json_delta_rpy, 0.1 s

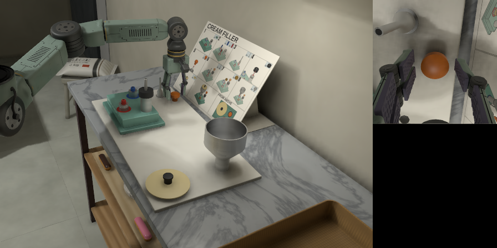R 850 41 47, 0 0 -100, 98 -21 0, 56. Camera 79 -909 664, 56 64 -53, 77 -64 5

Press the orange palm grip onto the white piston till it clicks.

{}
